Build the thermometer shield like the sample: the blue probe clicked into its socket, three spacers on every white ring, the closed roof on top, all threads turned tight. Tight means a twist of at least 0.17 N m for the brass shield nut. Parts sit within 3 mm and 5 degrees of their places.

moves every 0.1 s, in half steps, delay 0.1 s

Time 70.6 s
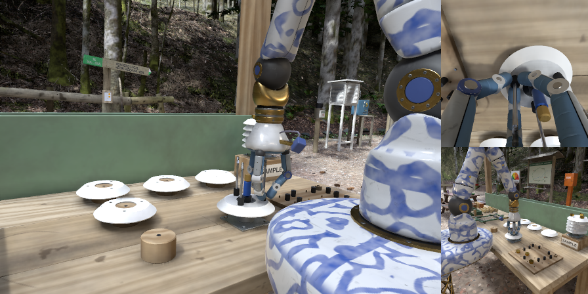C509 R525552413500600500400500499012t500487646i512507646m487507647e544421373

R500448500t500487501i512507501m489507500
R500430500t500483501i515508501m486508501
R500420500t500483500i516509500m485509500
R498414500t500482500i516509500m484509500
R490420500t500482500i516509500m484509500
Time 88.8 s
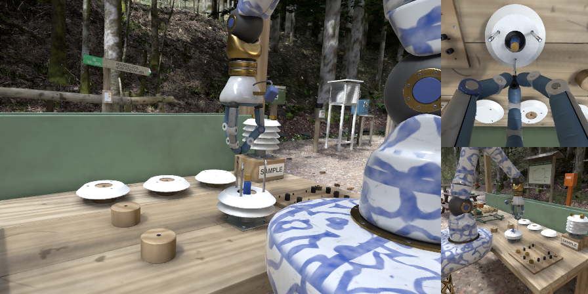C509 R511530419500600500400500490007t500489646i510506646m490506646e546418365

R500510500
hold
hold
hold
R500520500
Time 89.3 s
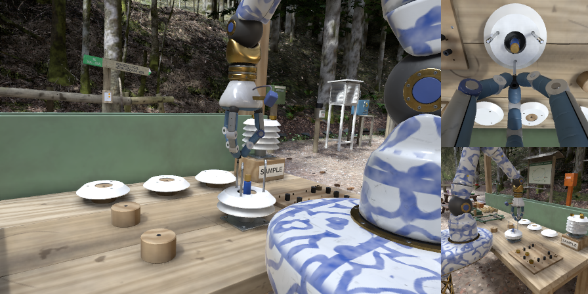C509 R511531419500600500400500490007t500489646i510506646m490506646e545419366

R500542500
R500554500
R500558500
R500552500
R502540500
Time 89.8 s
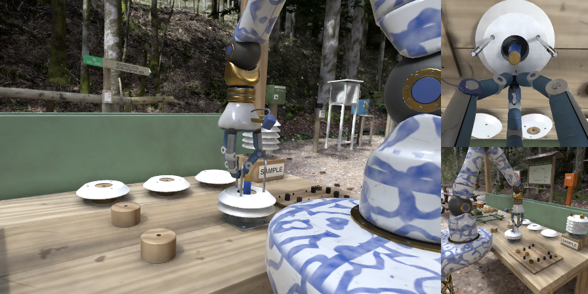C509 R511544419500600500400500490007t500489646i510506646m490506646e540422371

R502522500t500513493i487490491m513489491
hold
hold
Rt500510495i490493494m510492493
Rt500503498i496498498m504497498
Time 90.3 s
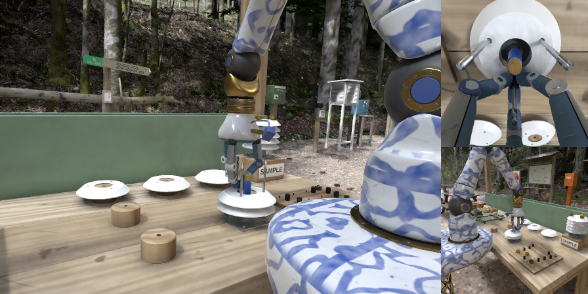C509 R511548419500600500400500490007t500489646i510505646m490506646e538424374

Rt500499500i500501500m499500500
Rt500499500i501501500m499501500
Rt500498500i502501500m499501500
Rt500498500i502501500m498501500
Rt500495500i504502500m496502500
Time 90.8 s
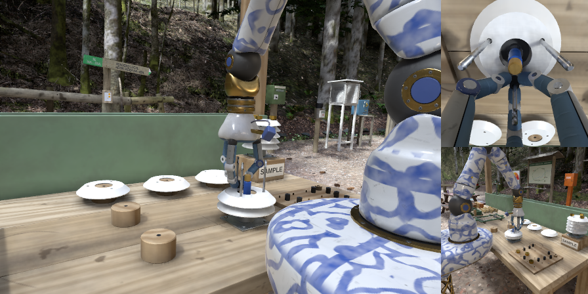C509 R511548419500600500400500490012t500486646i512507646m488507646e538423374

Ri504502500
hold
hold
R500496500t500499500
R500474500
